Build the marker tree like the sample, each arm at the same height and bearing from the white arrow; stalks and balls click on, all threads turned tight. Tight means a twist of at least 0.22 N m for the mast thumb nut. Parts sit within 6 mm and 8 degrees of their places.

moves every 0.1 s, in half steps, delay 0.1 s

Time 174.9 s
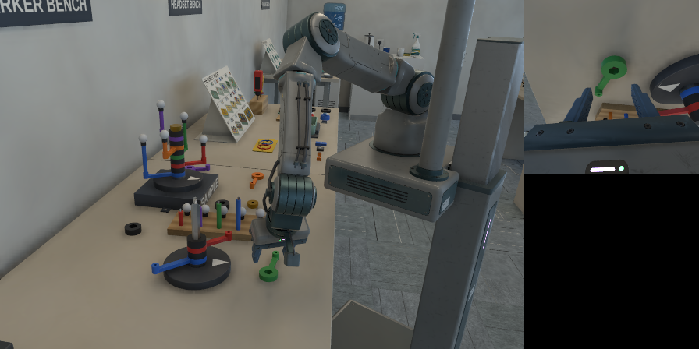C522 R506627451486587548404500472059e525517486

hold
R499502496
R496508495
R496518493
R495526491
R498530492
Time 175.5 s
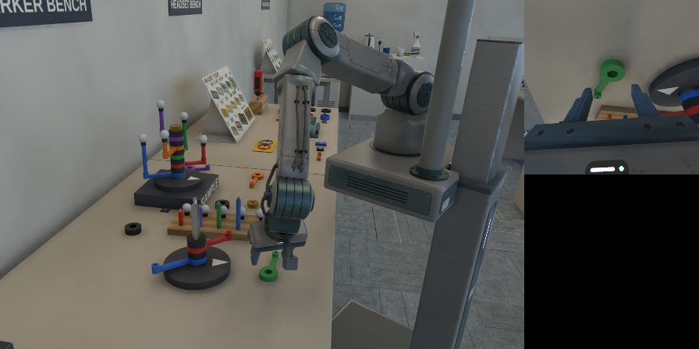C522 R505630450487587548404500472059e525521484

R498530494
R499524498
R498516501
R501508502
hold
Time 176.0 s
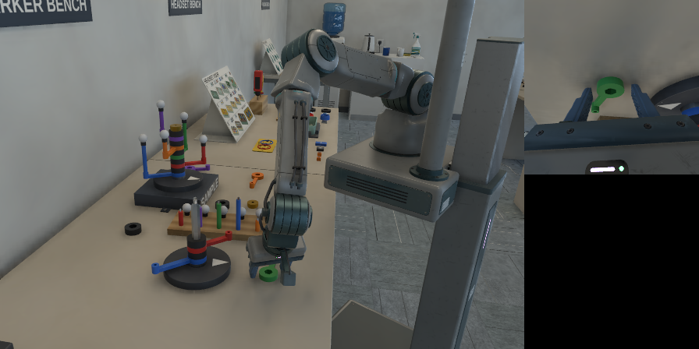C522 R504636449487587548404500473059e525525483

hold
R500500500500500500460
R500500500500500500460
R500500500500500500460
R500500500500500500490
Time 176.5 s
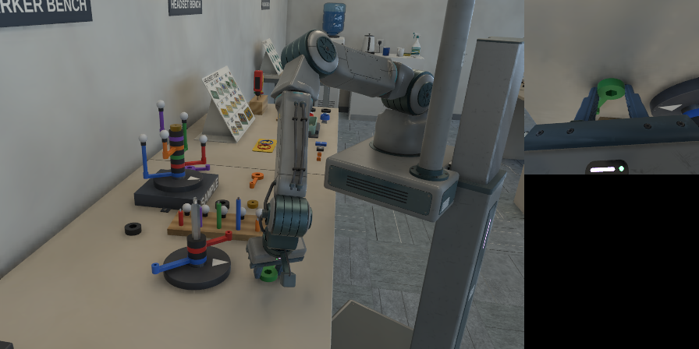C522 R505636449486587548404500472037e525525483

R501500502500500500490
R501500502500500500490
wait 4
R500490500
R498480501
R487460500500498500500e497476518
R475440499500494500500
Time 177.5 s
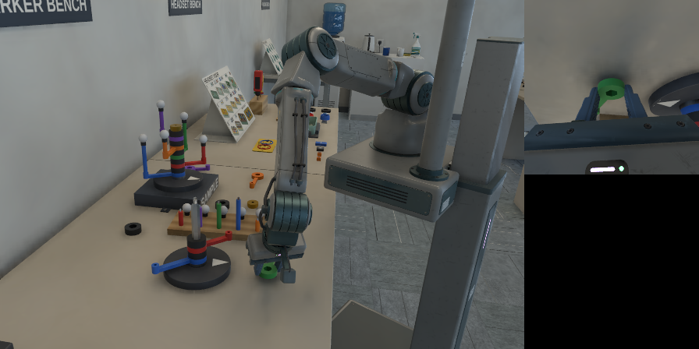C522 R503632449486587548404500472037e524522484

R458422498500490500500
R443410498500486500500
R432404497500482500500
R426400497500482500500
R424400496500482500500
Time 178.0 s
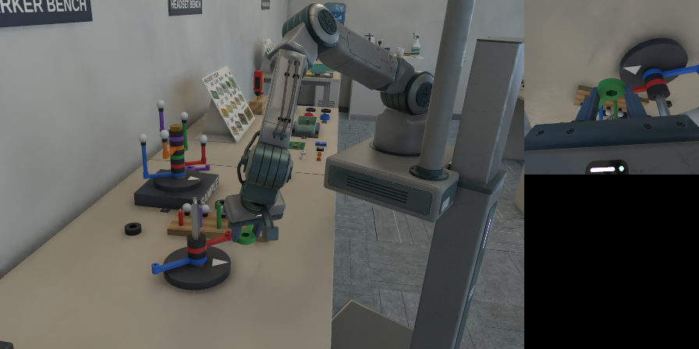C522 R488607448480587546409500459037e525510491

R426402497501480502500
R430414502501482502500
R433430507500486500500
R442458517500490500500e488498524
R455484524498492501500
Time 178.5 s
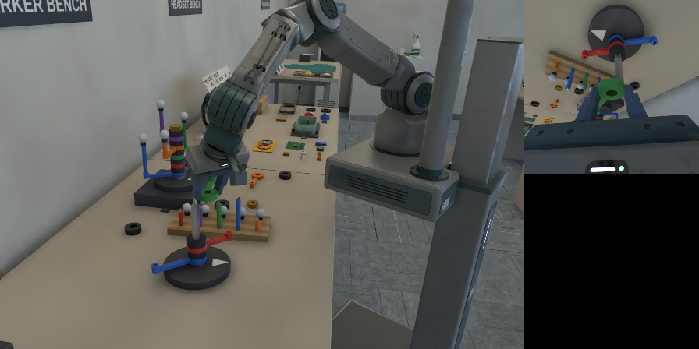C522 R469587450473587542416500446037e525505497

R472502525
R487508519
R496508507
hold
hold
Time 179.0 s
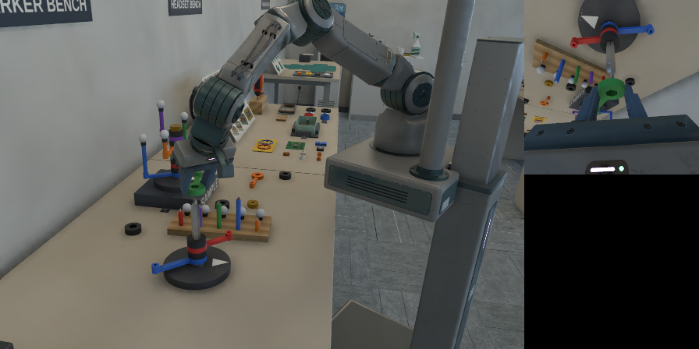C522 R465588454472587541417500445037e523505500

hold
R501502502
R500508500
R500516500
R499522498
R500528500
R500532500
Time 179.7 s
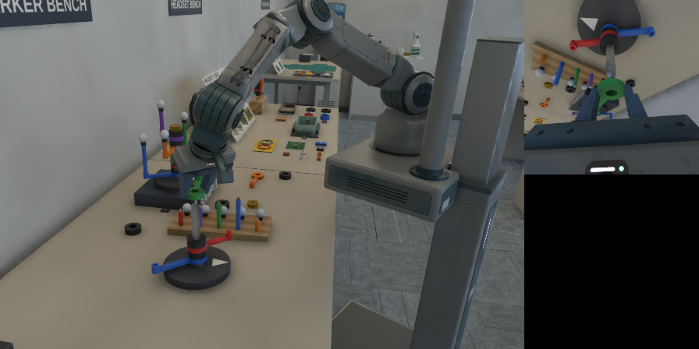C522 R465592454473587541417500445037e522508499

R500540500
R502546499
R501560502
R501568502
R501564502
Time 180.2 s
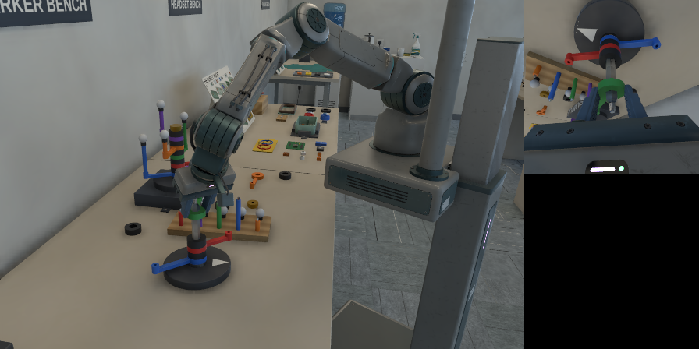C522 R465605453473587541417500445037e520515496

R501548502
R501528502
R501514502
hold
hold
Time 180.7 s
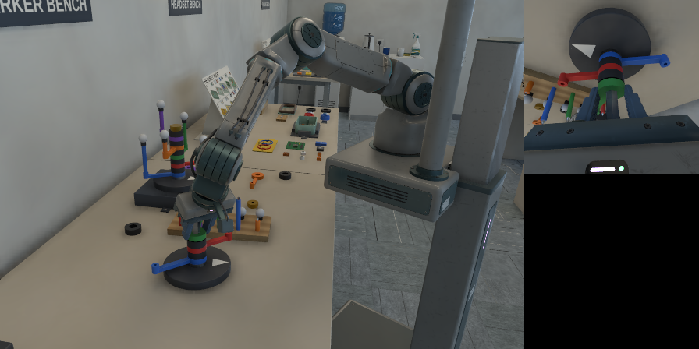C522 R465615453472587541417500445037e519519495

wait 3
R500500500502500501519
hold
R502500499500500500500
hold
R501498502
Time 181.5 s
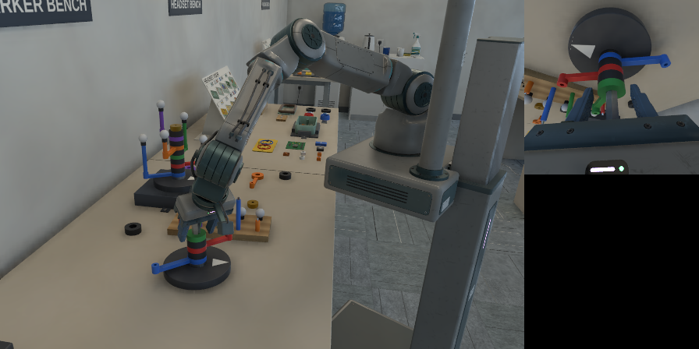C522 R465615453472586542417500445056e519520494

hold
R500500500
hold
hold
R500484500
R497468503
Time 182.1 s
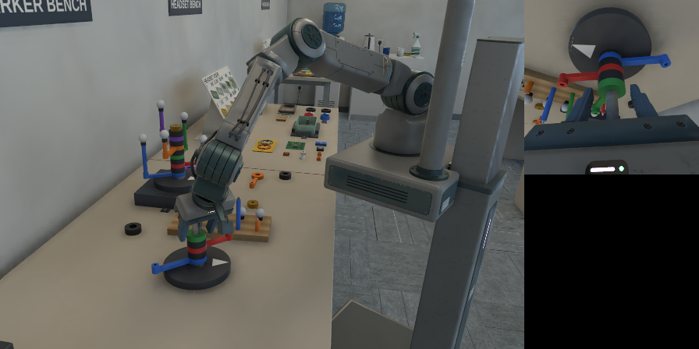C522 R465615454472586542417500445056e519520494

R484452515500498500500
R467444531500496500500
R446448550500494500500e488476545
R430464565500492500503
R415488573500490500500
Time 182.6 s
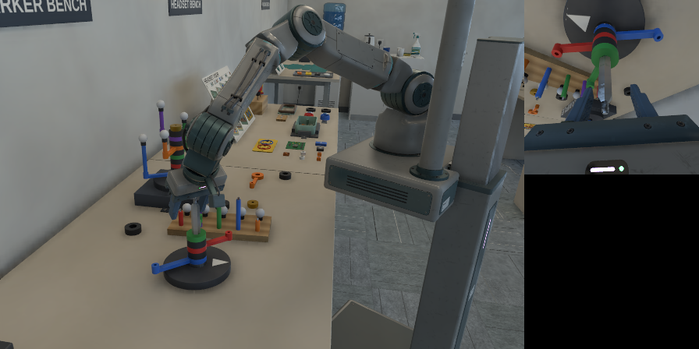C522 R456602462471586541419500442056e517513504

R412510576500490500500
R414532576500490500500
R417546573498492501500
R424562567498492501500
R429572563500492500500
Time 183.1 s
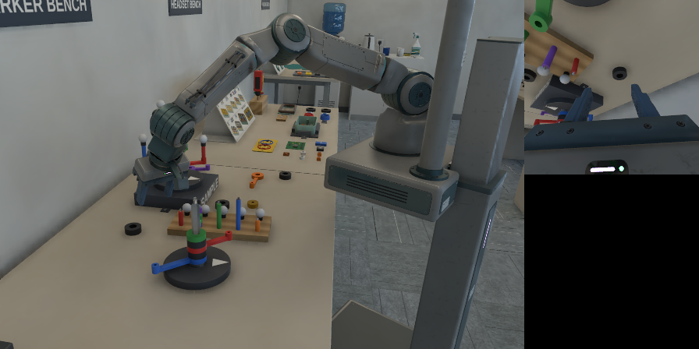C522 R432609482468587538424500435059e510523514

R439574554501492502500
R449568545501494502500
R465550529
R479534519500496500500
R490516509
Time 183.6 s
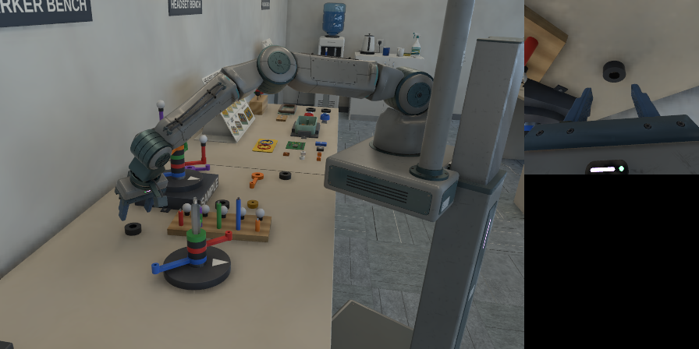C522 R419626494466587537427501431059e506539516

hold
hold
hold
hold
R498506499
R497516497
